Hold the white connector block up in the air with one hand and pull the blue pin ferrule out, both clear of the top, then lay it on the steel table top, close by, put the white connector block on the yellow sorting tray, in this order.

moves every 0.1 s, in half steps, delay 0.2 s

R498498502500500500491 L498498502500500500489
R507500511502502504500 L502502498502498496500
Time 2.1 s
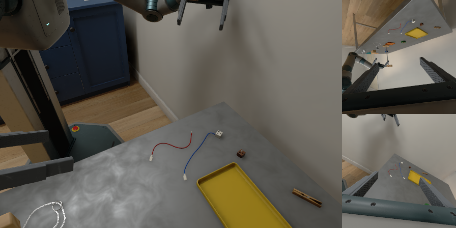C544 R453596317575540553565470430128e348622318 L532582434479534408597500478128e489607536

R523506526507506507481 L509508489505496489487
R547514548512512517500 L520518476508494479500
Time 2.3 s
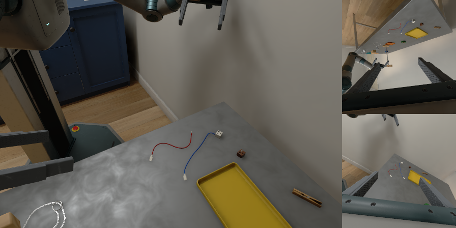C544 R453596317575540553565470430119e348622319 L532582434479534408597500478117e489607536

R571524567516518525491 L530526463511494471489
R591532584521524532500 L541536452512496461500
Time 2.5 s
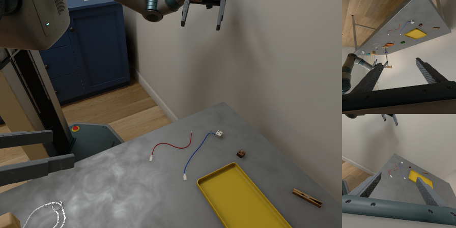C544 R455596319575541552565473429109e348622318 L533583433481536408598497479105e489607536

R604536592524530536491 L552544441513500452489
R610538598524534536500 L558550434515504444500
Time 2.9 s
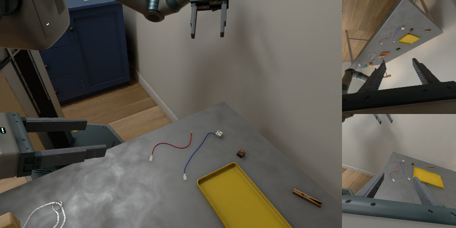C544 R469601330573548548558492419091e351619314 L539589425490544411596479479083e491606532

R618544593522538536491 L562552434510516441489
R615542585520538536500 L558552438510518443500
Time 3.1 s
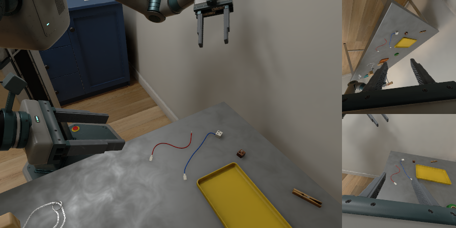C544 R478605338573552544551502414081e356617309 L544593420495548413591465476071e493605528

R606540580515538533500 L553548443509518447500
R596536573513536531491e660458450 L549544447509518451489
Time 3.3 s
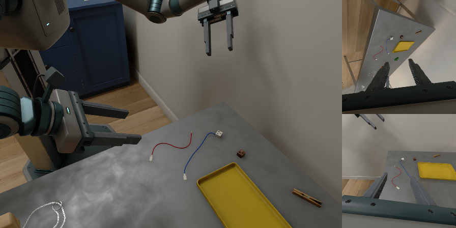C544 R487608344571557541542512410072e364614303 L549597414499551414583453471060e494604524

R585532564509534527500e655460463 L542538454508518457500
R578530555507532525500e654490491 L538534458506518461500
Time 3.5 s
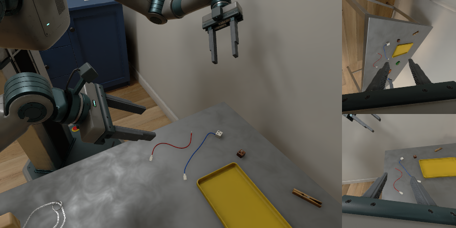C544 R495612350570562537532520407063e376610298 L553601410502553415574442466050e495603520

R575530549506532523490e654538533 L534532460504518463488
R581534550504536524500e673582579 L538534458504518461500
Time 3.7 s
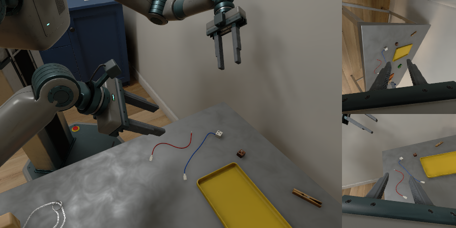C544 R502615356568566532522524405063e388608295 L556604406504554416565435461049e496602516

R594540557505540528500e691590608 L544536453506522457500
R607546562501544532491e705574624 L549542449507524453489
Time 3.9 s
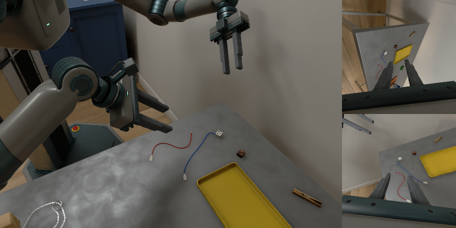C544 R507617359566570528512527404053e399608295 L559607403505555417557430457037e497601513

R619550563498548536500e709534618 L553546445507528449500
R622554558492552537500e705486600 L551548443507530449500
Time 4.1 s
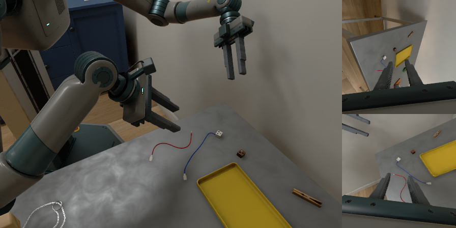C544 R515621362563574522500529404044e412616302 L562610399506555417546425453027e498601509

R625556548486556538500e697446585 L549544445507530451500
R620556536480556538500e682424576 L543538450506526455500
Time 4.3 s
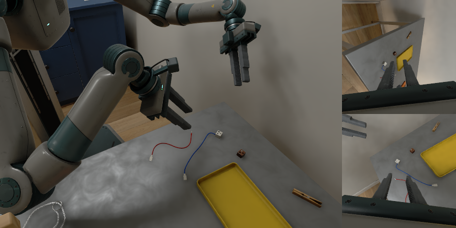C544 R524625367558580515485528405044e428620311 L567614394507556417533421449026e498599504

R611554521475552535500e664414574 L536534458506522461500
R594546511475544531500e635416567 L529526467505518467500
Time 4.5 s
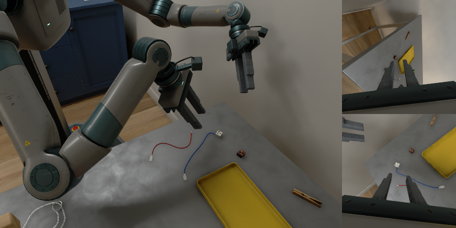C544 R534630371550586504469522408044e443618318 L571617390507556418518418445026e499597498

R570536501476534524500e604424554 L522520476504514476500
R548522497483524516500e572440537 L515512484502510484500
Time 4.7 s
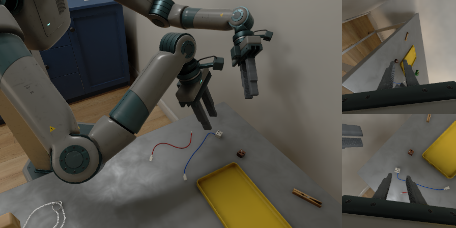C544 R543634373541591492455513412044e457612324 L574620387508557418506418444026e500594493

R524512496491514509500
R510504497
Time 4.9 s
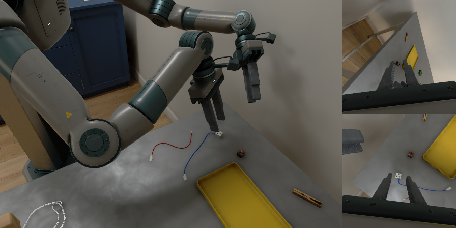C544 R548637373534593483447504416044e466605329 L576622385508557418499418443026e500593489

L498498500
hold
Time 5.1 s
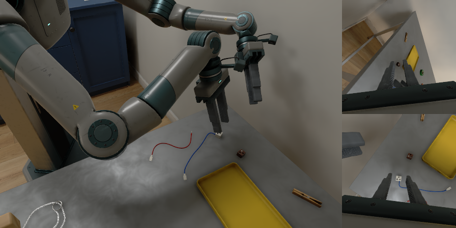C544 R550638372531593479443500418044e470601331 L576622384508557418496418443026e500591487

hold
hold
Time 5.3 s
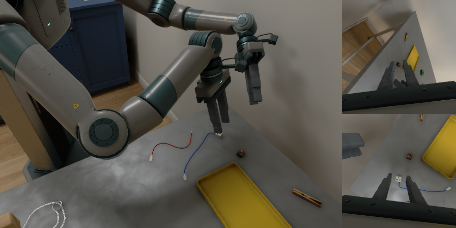C544 R550638372531593479443500418044e471601331 L576622384508557418495418442026e500591487

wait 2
R496496502 L494494505
R496496504
hold
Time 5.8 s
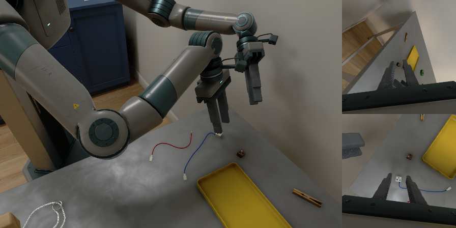C544 R551639372531593479443500418044e471601331 L576622384508557418495418442026e500591487

hold
R498498502
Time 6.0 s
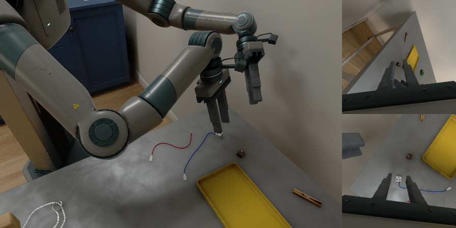C544 R550638372531593479443500418044e471601331 L576622384508557418495418442026e500591487

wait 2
R500510500498500500500e502492496
R504524498498500500497e503484490
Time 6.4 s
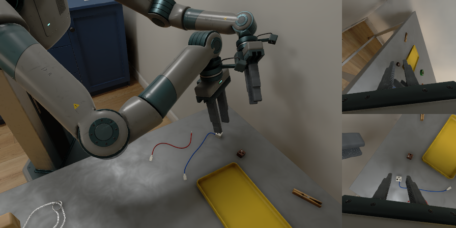C544 R550638372531593479443500418044e471601331 L576622384508557418495418442026e500592487

R507538493e503478486
R509546491498500500496e500478484
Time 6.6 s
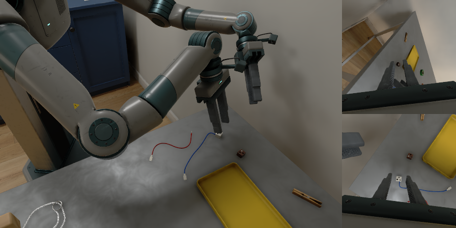C544 R550639372531593479443500418044e471601331 L576622384508557418495418442026e500592487

R507542491
R504536496
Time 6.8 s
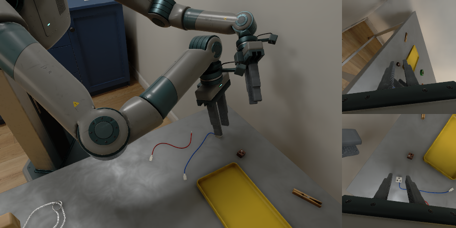C544 R551642372530593478443499418038e471599329 L576622384508557418495418442026e500592487

R502522498
hold
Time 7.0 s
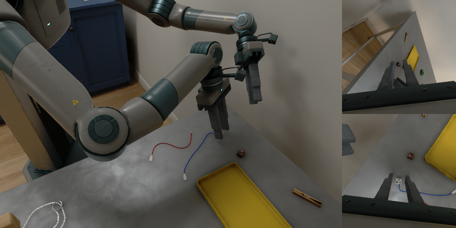C544 R552646371530593478443499418038e471598328 L576622384508557418495418442026e500591487

hold
R498500502500500500462
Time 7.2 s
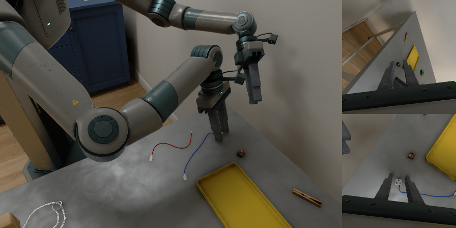C544 R552648371530593478443499418038e471598328 L576622384508557418495418442026e500591487

hold
R498498502
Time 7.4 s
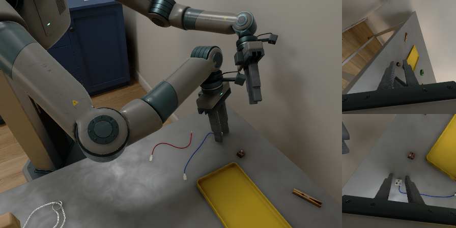C544 R552648371530593478443499418035e470598328 L576622384508557418495418442026e500591487

hold
R498494502
R498476502502498500500
R500454500504498498500
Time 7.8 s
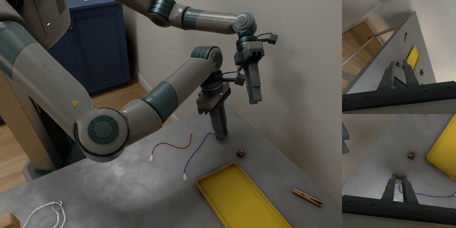C544 R552648371530593478443499418019e470598328 L576622384508557418495418442026e500591487

R505436493512494495500
R509428487521490490500
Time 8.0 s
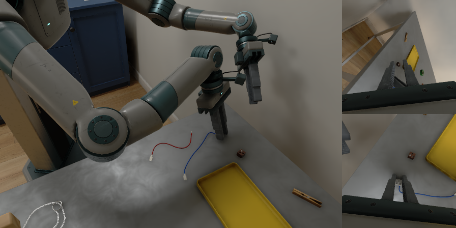C544 R552647371530593478443499418019e471598328 L576622384508557418495418442026e500591487

R514434481531484487500
R516444478538482482500 L492496501
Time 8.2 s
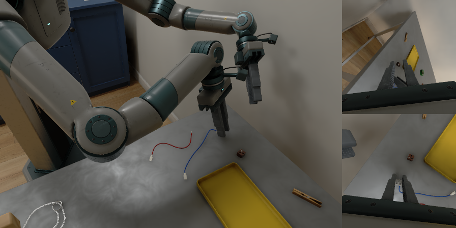C544 R553642370532593481444502417019e470596327 L576622384508557418495418442026e500591487

R518452476540480482500 L473494495504504498500
R518454478542480480500 L450492487506510495500
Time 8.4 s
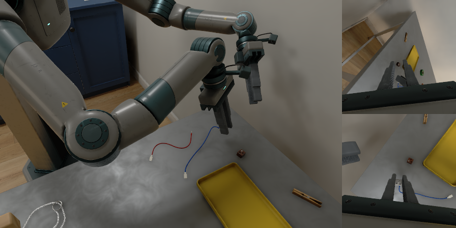C544 R554638369536593490448511415019e468594323 L576622384508557418495418442026e500591487

R516456478540480480500 L417488474511518491500
R516458478538482482500 L392486464513524491500
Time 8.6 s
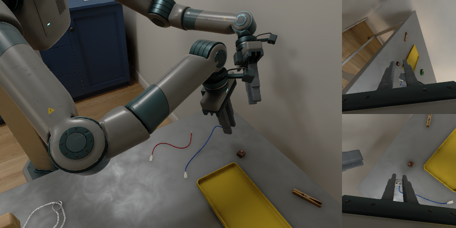C544 R555634367540592502453523415019e464594317 L575622383508558419495419442026e500592488

R512464483531486485500 L377490452515526488500
R511470487523490488500 L378498444515526490500e490514479
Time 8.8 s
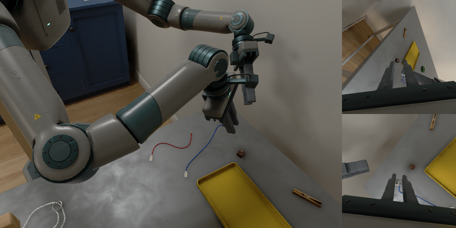C544 R557631365544589514459534415019e459594313 L569621381506560420490421440026e500593489

R505482493515494492500 L406512445513520493500
L437518452
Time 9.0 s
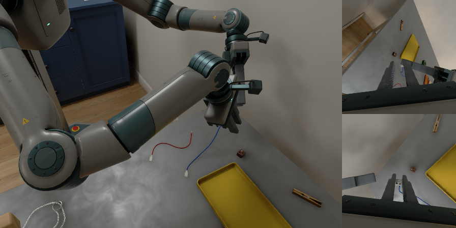C544 R558629364547585523464542417019e455594309 L560620378502563422484424438026e499594490

L467516467
R498496502 L484510483
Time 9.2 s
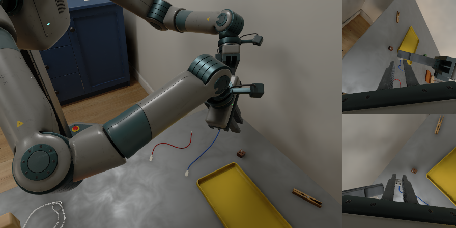C544 R558627363548583527466546418019e453594308 L552622373500566425479426436026e498596488

hold
hold
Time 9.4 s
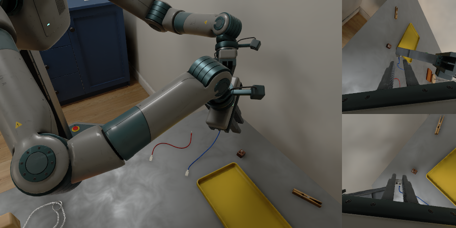C544 R559627363548583528466547419019e452594307 L550623370499567425478427435026e498596486

hold
hold
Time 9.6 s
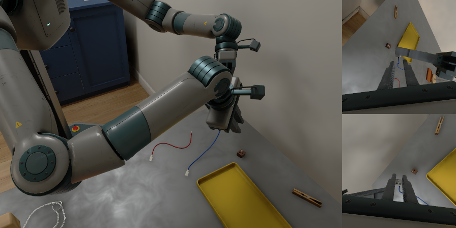C544 R559627363548583528466547419019e452594307 L550624370499567425477427435026e497596485

L497504494500500500490
L497510488
L496516480
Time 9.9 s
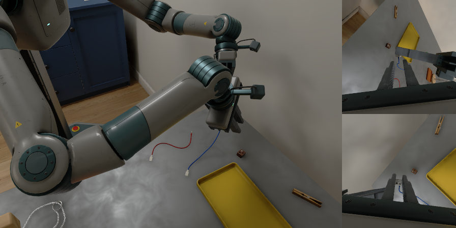C544 R558627363548583528466547419019e452594307 L550624370499567425477427435026e497596485

L498520478502500500500
L498518478
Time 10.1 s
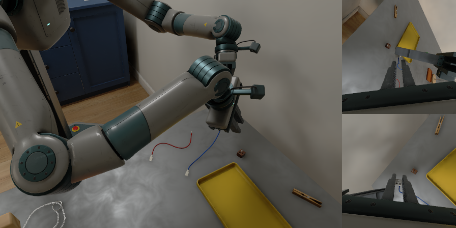C544 R559627363548583528466547419019e452594307 L549625369498567425477427435016e497596484

L498516480
L497510486500500500500
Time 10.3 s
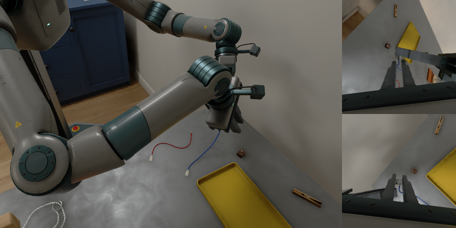C544 R559627363548583528466547419019e452594307 L549626367498567426478427435016e497596482

L497506492
L498502496
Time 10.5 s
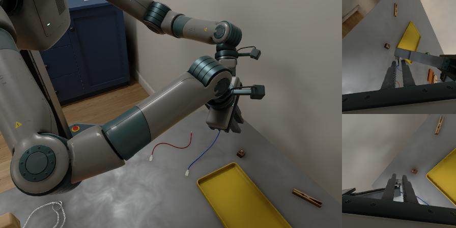C544 R559627363548583528466547419019e452594307 L549628365498567426477428435016e496596480

hold
hold
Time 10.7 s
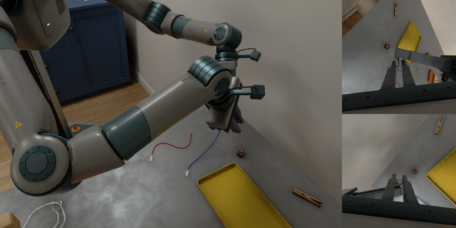C544 R559627363548583528466547419019e452594307 L549628364498567426478428435016e496596479

L498498502500500500484
hold
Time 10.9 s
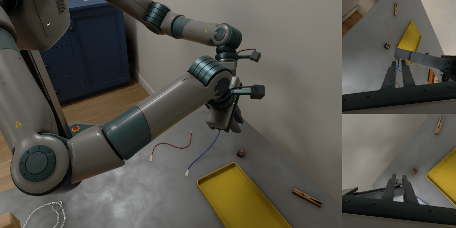C544 R559627363548583528466547419019e452594307 L549629364498567426478427435016e496596479

hold
hold
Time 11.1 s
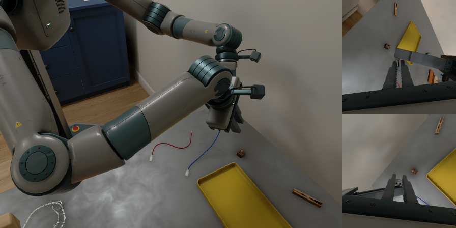C544 R559627363548583528466547419019e452594307 L550629364498567426478427435003e496596479

L496496502
L494496503
L490496505
L483496508
